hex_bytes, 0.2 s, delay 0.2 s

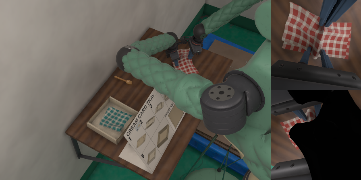R 326 1486 1340, -17 98 -3, -19 0 98, 3. L 241 1515 1324, 25 97 4, 19 -1 -98, 34. Base. Camera 1534, 0 81 59, 100 1 0

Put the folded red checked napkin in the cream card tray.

8058037E3800800800F638107FD807800800800B0B800800800
